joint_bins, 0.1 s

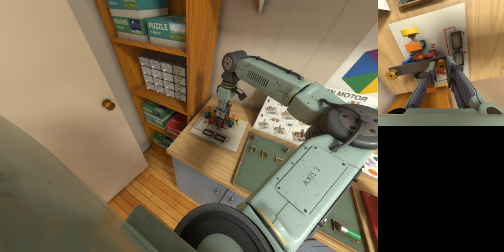R joints 31 108 -87 91 108 -93 -16, 740 154 143, 0 -1 -100, -97 23 0, 23. Torso joints 612. Base. Camera 225 42 562, 59 36 -72, 52 -85 0

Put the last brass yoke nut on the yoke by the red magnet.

128 130 126 128 130 130 142 27 128 128 128 128
